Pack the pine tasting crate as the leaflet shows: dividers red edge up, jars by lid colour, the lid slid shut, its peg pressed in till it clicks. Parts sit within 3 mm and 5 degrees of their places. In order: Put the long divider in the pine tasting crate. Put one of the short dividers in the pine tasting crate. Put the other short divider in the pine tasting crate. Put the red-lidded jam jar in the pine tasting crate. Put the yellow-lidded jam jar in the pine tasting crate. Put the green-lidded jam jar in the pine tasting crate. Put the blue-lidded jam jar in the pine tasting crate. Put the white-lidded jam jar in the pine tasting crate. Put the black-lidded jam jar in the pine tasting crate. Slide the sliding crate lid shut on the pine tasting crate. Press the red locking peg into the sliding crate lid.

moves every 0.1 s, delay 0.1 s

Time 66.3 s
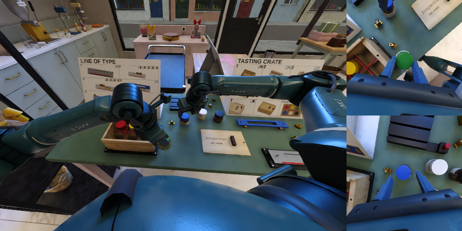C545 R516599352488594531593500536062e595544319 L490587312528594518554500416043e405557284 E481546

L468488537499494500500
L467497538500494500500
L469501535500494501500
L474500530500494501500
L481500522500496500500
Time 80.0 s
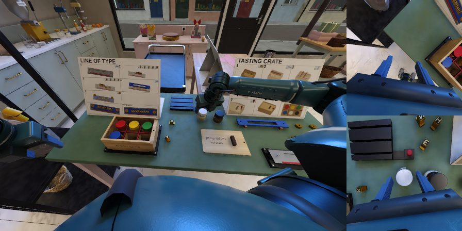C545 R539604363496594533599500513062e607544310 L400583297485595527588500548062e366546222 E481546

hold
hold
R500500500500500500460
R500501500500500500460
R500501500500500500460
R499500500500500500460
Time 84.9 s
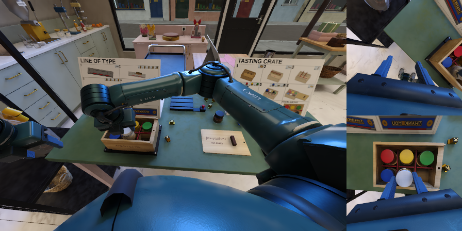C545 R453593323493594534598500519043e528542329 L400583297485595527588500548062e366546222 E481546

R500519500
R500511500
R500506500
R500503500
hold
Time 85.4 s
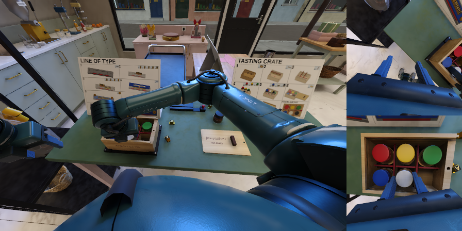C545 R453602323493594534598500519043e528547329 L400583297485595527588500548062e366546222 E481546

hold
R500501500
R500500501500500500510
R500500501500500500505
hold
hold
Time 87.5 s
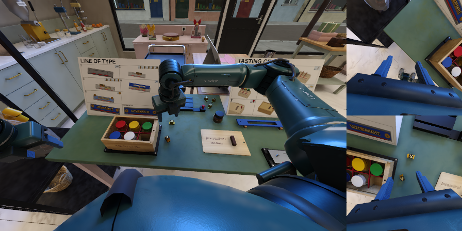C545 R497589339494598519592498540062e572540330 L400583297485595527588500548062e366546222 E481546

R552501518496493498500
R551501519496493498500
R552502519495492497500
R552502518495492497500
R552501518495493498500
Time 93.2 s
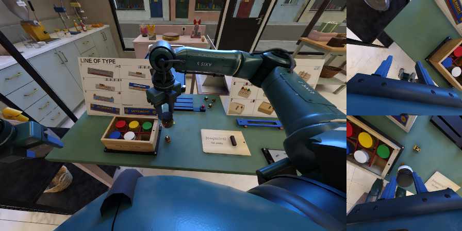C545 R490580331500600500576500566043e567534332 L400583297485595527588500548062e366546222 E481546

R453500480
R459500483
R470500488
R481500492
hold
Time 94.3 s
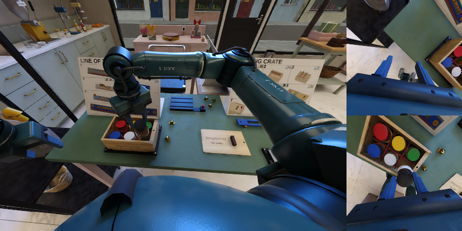C545 R468581322500600500576500566043e542534332 L400583297485595527588500548062e366546222 E481546

R500530500
R500533500
R500533500
R500526500
R500519499
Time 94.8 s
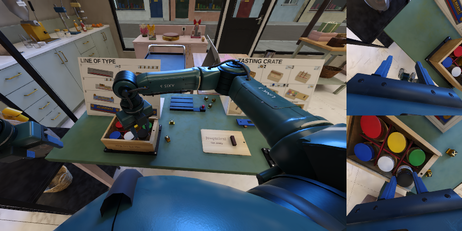C545 R468597323500600500576500566043e542542332 L400583297485595527588500548062e366546222 E481546

R500511500
R500506500
R500503500
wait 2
R500501500
R500500501500500500510
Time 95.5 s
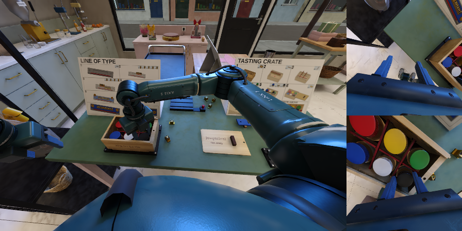C545 R467602323500600500576500566043e542545332 L400583297485595527588500548062e366546222 E481546

R500500501500500500505
hold
hold
R500499500
R500493500
R501485500
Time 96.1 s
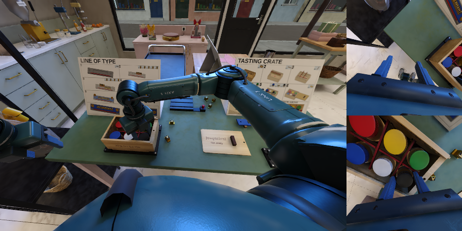C545 R468602323500600500576500566048e542545332 L400583297485595527588500548062e366546222 E481546

R504473499500501500500
R510466500500503500500
R526473501500506500500
R544487501500509500500
R554498502500512500500
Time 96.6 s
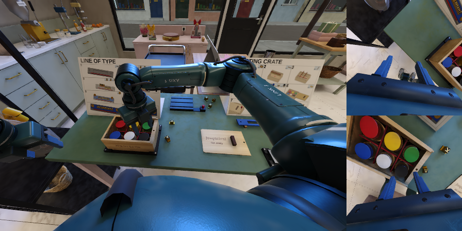C545 R473590323500600501578500562048e547539333 L401583297485595527588500548062e366546222 E481546

R556502502500513500482
R556504501499512499500
R557505501499512499500e558500485
R556505502500513499500e555498481
R556505502500513499500e557500475
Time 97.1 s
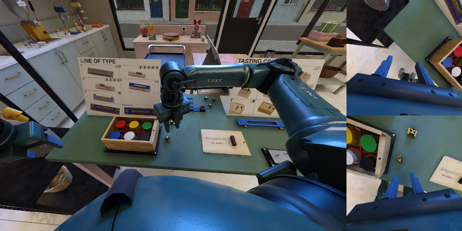C545 R501590323499600500590500544030e576539329 L401583297486595527588500548062e366546222 E481546

R555505502499512500500e554500470
R556504502500512500500
R556505501500512499500
R555503502500512499500
R556505502499513499500
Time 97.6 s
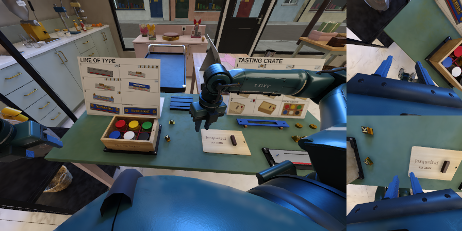C545 R531592324499600501598501522030e605538312 L400582297485595527588500548062e366545222 E481546

R556505502499513500500
R555506501500512500500
R553508501500511499500
R545517501500510499500
R533525501500507499500
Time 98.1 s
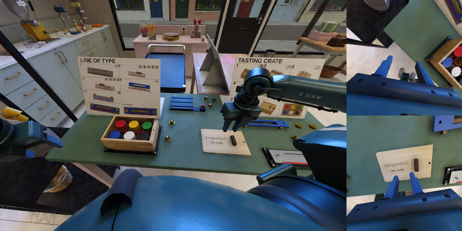C545 R560595325499600500600501500030e624537285 L400583297485595527588500548062e366545222 E481546

R518524501500504499500
R507518500
R501509500
hold
hold
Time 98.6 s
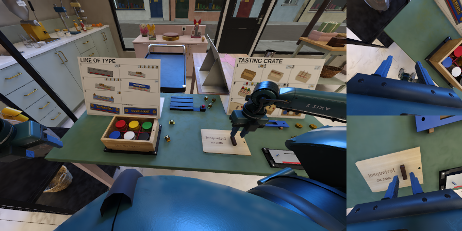C545 R569605325500600500600500493030e626537278 L400583297485595527588500548062e366545222 E481546

hold
R499505499
R499511499500501501500
R499517499
R499520499
R499519499
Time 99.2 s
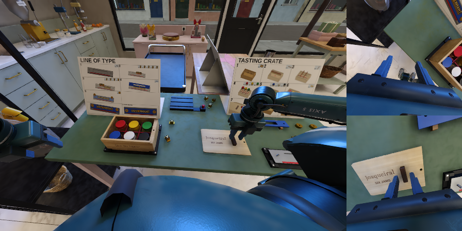C545 R568610325499600500600501492030e626537279 L400583297485595527588500548062e366545222 E481546

R500514500
R500507500
hold
hold
R500500500500500500470
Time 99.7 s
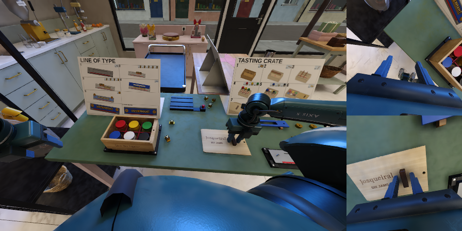C545 R568615324499600500600501492030e625537280 L400583297485595527588500548062e366545222 E481546

hold
hold
hold
hold
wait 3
R500495500
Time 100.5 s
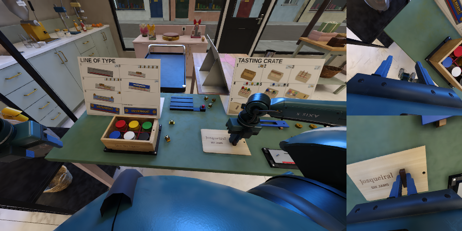C545 R568615324499600500600501492013e625537280 L400583297485595527588500548062e366545222 E481546

R500487500
R499474500
R496464500
R486459501
R473462501
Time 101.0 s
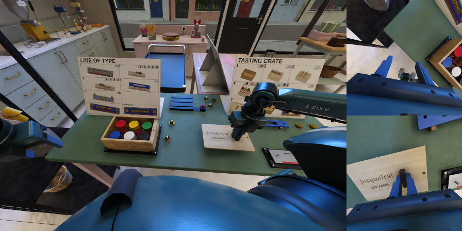C545 R567603324499600500600501492013e626536278 L400583297485595527588500548062e366545222 E481546

R459475501500500500500
R450489501e478503549
R447497501500500500500e471502552
R446499502e464503552
R446500502e462503548
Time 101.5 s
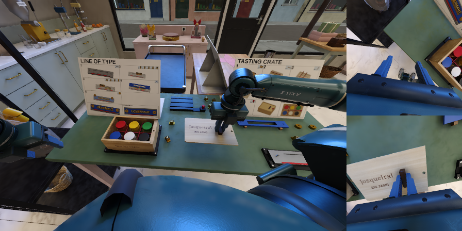C545 R544595325500600500600500492013e617539298 L401583297485595527588500548062e366546222 E481546

R446500501
R451500501
R457500501
R469499501501500501500
R481499500
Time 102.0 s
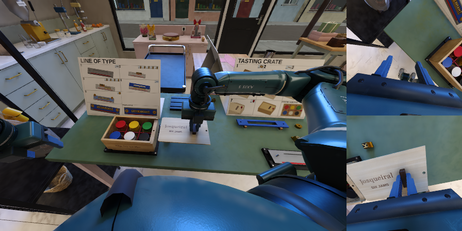C545 R519595326500600500600500492013e596540319 L400583297485595527588500548062e366546222 E481546

R491500500
R497500500
hold
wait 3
R499501501499499500500
R499503501498498499500
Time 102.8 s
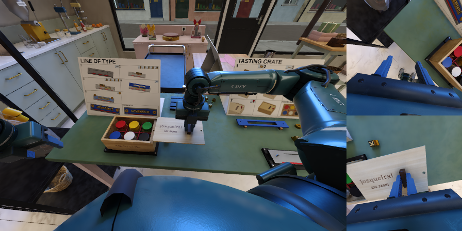C545 R516595326499600501600501492013e591541322 L400583297485595527588500548062e366546222 E481546

R498504501
R499505500499500499500
R499505500
R500505500500500499500
R499503500
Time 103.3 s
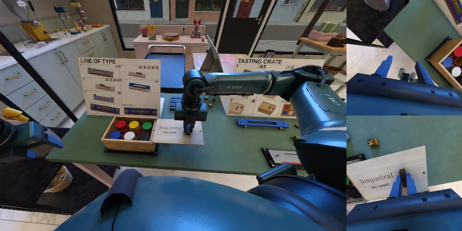C545 R515597326501600499600499493013e589542323 L400583297485595527588500548062e366546222 E481546

R499502500
R497501500
R496501500
R495500500
R494500500
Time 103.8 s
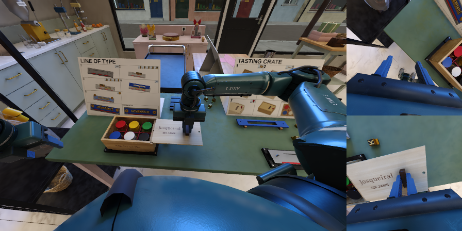C545 R514598326501600499600499493013e588542324 L400583297485595527588500548062e366546222 E481546

R494500501
R495500501
R497500500
hold
hold
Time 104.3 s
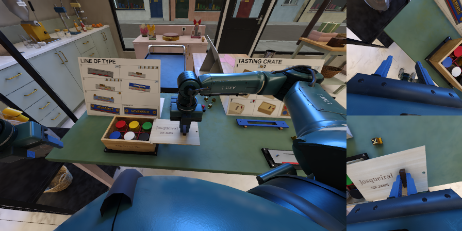C545 R511598326501600499600499494013e585542325 L400583297485595527588500548062e366546222 E481546

hold
hold
hold
R501500500
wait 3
R494501500
R486501500500500500500
R476501500500501501500
R468502501
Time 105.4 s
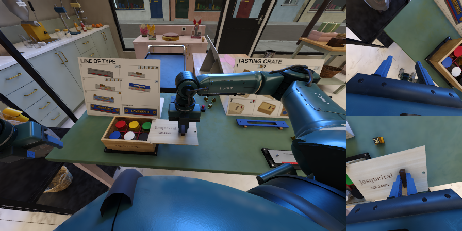C545 R509598327501600499600499493013e583543326 L400583297485595527588500548062e366546222 E481546

R462501502
R457501502
R454501503e455498510
R452502503
R452502503
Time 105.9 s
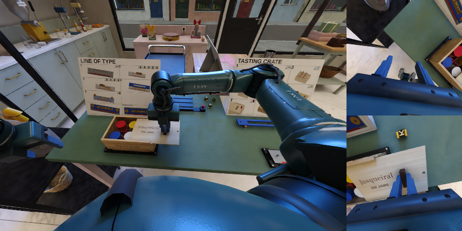C545 R489597328500600499600500492013e564543332 L400583297485595527588500548062e366546222 E481546

R455502502
R464502502
R474502501
R483502501
R488502501
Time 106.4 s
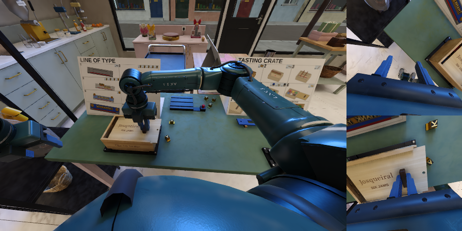C545 R469597329501600499600499493013e543542333 L400582297485595527588500548062e366545222 E481546

R492502500
R495502500
R498502500
hold
hold
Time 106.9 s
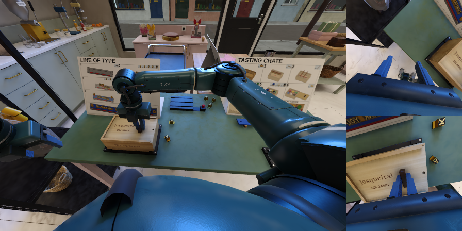C545 R465597329500600499600500493013e540542332 L400582297485595527588500548062e366545222 E481546

R500501500
R501500501500500500510
R501500501500500500509
hold
R501500500
R500499500
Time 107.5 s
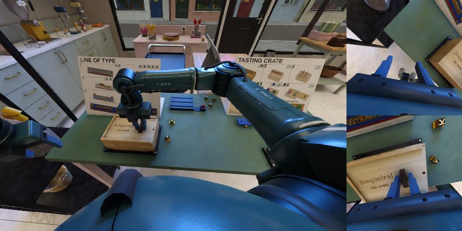C545 R465597330500600499600500493022e540542332 L400582297485595527588500548062e366545222 E481546

R500494500
R501486501
R508477505501499500500
R518474510503499500500
R532483518505498501500
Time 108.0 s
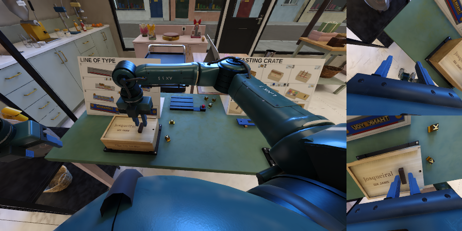C545 R467590331500600500600500493022e541540332 L401582297485595527588500548062e366545222 E481546

R544496525506498500510
R549504528506498500500
R550506529507497500500
R550506528507497500500
R549505528507497500500
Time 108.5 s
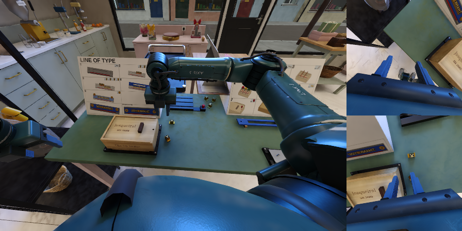C545 R491589344499599512600501498032e563537332 L400582297485595527588500548062e366545222 E481546

R549505528507498499500
R550505528507498499500e543497484
R550505528507497500500
R550504529507497500500
R550505528507497500500
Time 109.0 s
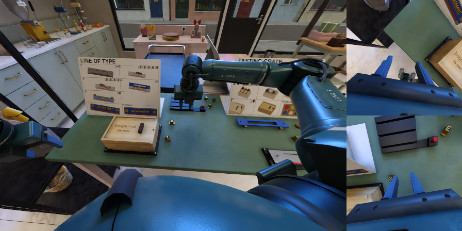C545 R517592359498597524600501503032e587538324 L400583297485595527588500548062e366545222 E481546

R549505528507497500500
R546505526507498500500
R540503523506498500500
R530502517504499500500
R519502511503499500500
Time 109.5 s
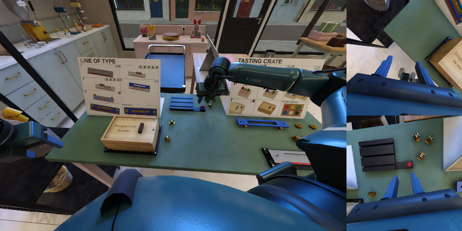C545 R540594372497594535600500507032e604539313 L400583297485595527588500548062e366545222 E481546

R509501505
hold
hold
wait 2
R500504502
R500510505
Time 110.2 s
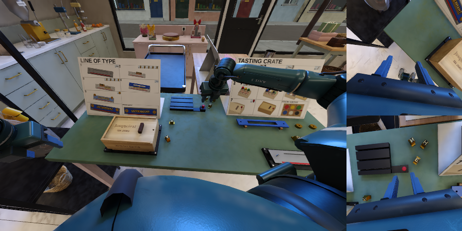C545 R544594373497593537600500508032e607540310 L400583297485595527588500548062e366546222 E481546

R499520508
R498526510
R499526510e492504507
R500522509
R499516507500500500500
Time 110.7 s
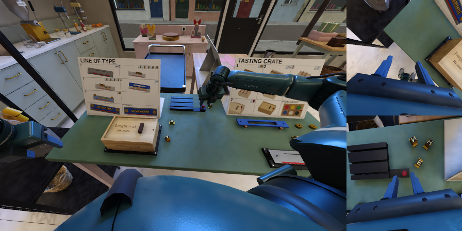C545 R543604377497593536600500508032e604542312 L400583297485595527588500548062e366546222 E481546

R499512504
R500506502
hold
hold
R500500500500500500468
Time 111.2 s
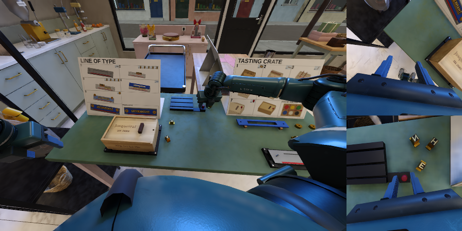C545 R543610380497593536600500508032e602544314 L400583297485595527588500548062e366546222 E481546

hold
R500501500
hold
hold
hold
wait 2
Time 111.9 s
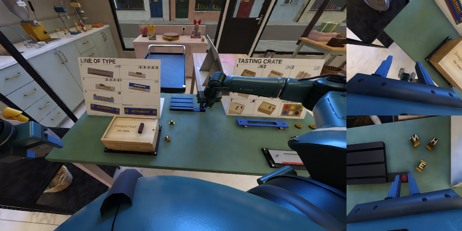C545 R543610380497593536600500508016e602544314 L400583297485595527588500548062e366546222 E481546

hold
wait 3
R500493500
R500485500
R499472499
R495463497
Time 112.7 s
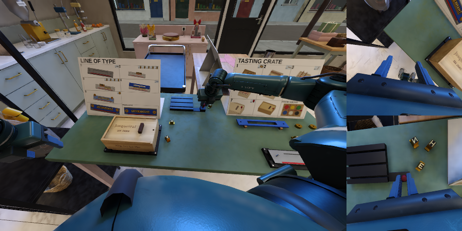C545 R543606380497593536600500508015e603543314 L400583297485595527588500548062e366546222 E481546

R484461488500498500500
R471468478500495500500
R461481470500493500500
R457493466500493500500
R456499465500493500500e482497514
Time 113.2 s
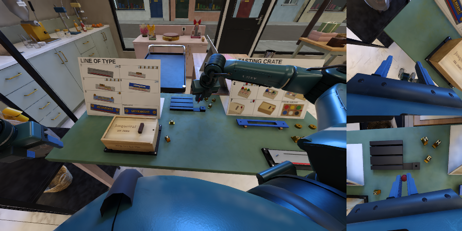C545 R530591370494593537599500515015e601539315 L400583297485595527588500548062e366546222 E481546

R455499466500493500500
R454498465500493500500
R455499465500492500500
R456499465500492500500
R456499465500493501500e464498517
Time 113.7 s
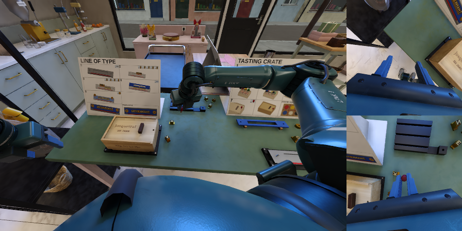C545 R507590351490593536596500528015e589539324 L400583297485595527588500548062e366546222 E481546

R456499465500493501500
R456499466500493500500
R459498468500493500500
R463499471500494500500
R473499479500495501500
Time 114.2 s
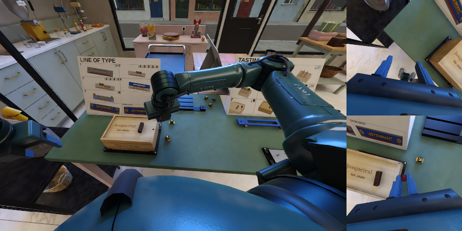C545 R484588334485593535592500540015e568537331 L401582297485595527588500548062e366545222 E481546

R483500487
R492500494
R498500498500499500500
hold
hold
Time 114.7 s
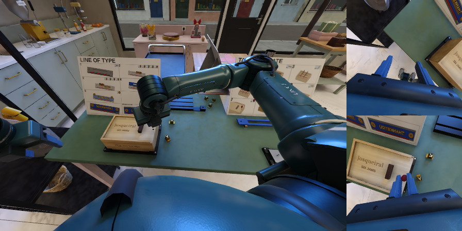C545 R478588329483592534590500544015e559538333 L401582297485595527588500548062e366545222 E481546

R500500500
R500502500499500500500
R500504500
R500505501
R500506500
R500506500
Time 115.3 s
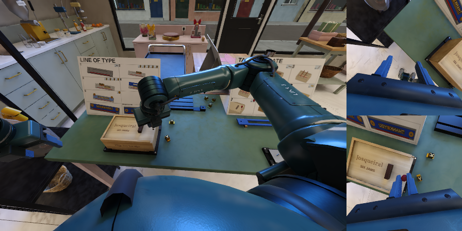C545 R478589329483593533590501544015e559538333 L400582297485595527588500548062e366545222 E481546

R500506500
R500505500
R500505500
R500505500
R500507500
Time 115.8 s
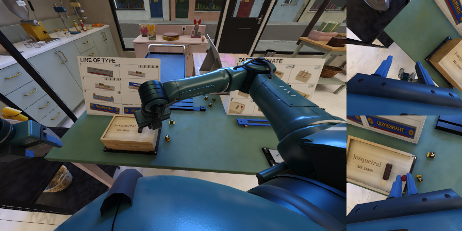C545 R478592329483593533590500544015e559540333 L400582297485595527588500548062e366545222 E481546

R500508500
R500507500
R500507500
R500509500
R500510500
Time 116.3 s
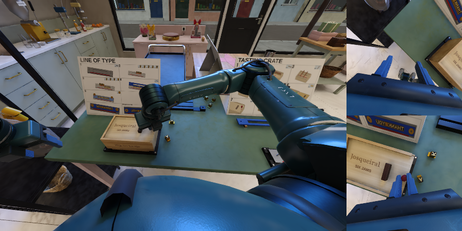C545 R478594329483593534590500544015e559541333 L400582297485595527588500548062e366545222 E481546

R500511500
R500508500
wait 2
R501504500
R501501501500500500514
hold
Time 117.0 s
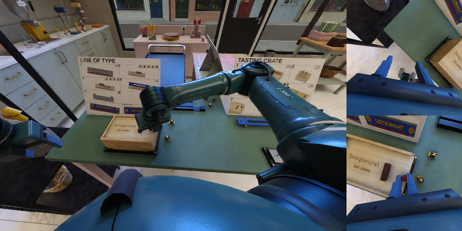C545 R478595329483592534590501544015e559542333 L400582297485595527588500548062e366545222 E481546

R500499500
hold
hold
R500495500
R500488500
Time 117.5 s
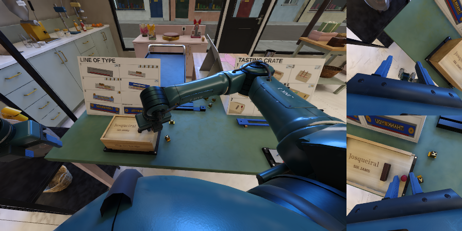C545 R478595329483592534590501544029e559542333 L400582297485595527588500548062e366545222 E481546

R501478500
R502469498
R507464493
R512464488
R518469483e513480498
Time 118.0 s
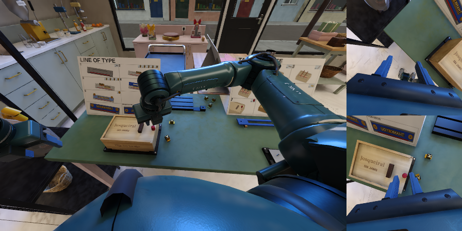C545 R479583328483592535590501544029e560536333 L400582297485595527588500548062e366545222 E481546

R520477481500500500534
R517485484
R511492490
R505497495
hold
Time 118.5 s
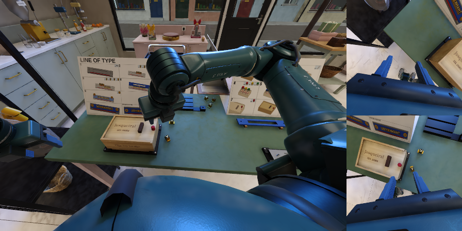C545 R488572320482592535590501544052e566529331 L400582297485595527588500548062e366545222 E481546

hold
hold
hold
hold
hold
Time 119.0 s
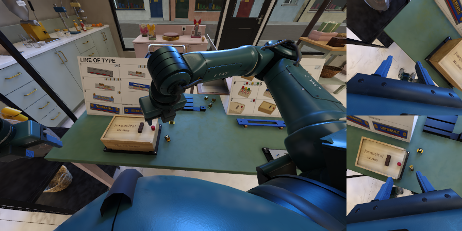C545 R488572319483592535590501544063e566529331 L400582297485595527588500548062e366545222 E481546

hold
hold
hold
hold
hold
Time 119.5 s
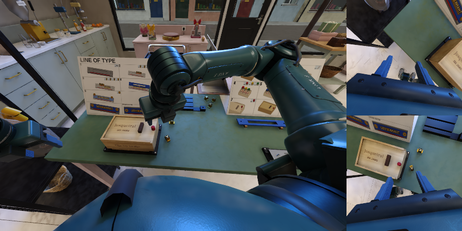C545 R488572319483592535590501544063e566529331 L400582297485595527588500548062e366545222 E481546

done
